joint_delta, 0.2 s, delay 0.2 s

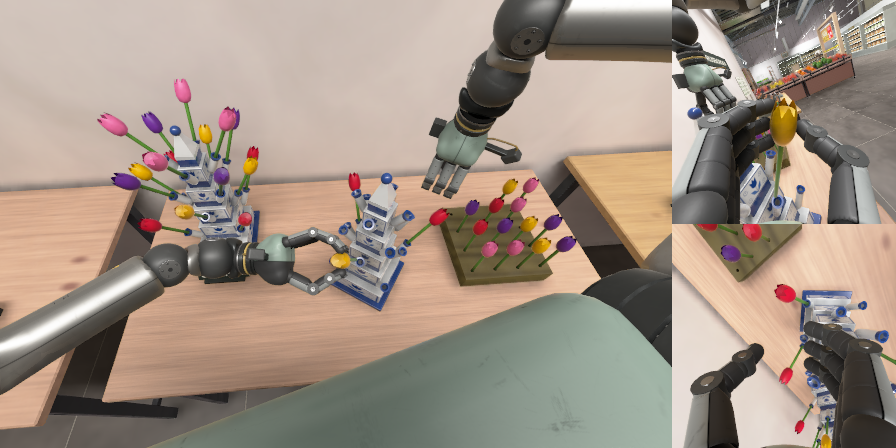R joints 138 65 -138 123 -75 5 7, 458 -375 379, 14 -5 -99, -70 70 -14, 44, tips 0 -32 145, 23 30 147, 0 30 147, -23 30 147. L joints 47 37 -79 103 -23 46 105, 345 -104 370, -41 -90 13, -83 31 -46, 25, tips 0 22 144, 23 -19 146, 0 -21 147, -23 -16 145. Torso joints 854. Base. Head -19 55. Camera 123 -25 829, 53 -18 -83, -32 -95 0

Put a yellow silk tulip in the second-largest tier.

R500500500500500500500501t500500500i500500500m500500500r500500500 L495474486454497525482485t500493498i500502499m500508498r500501500 B500500500
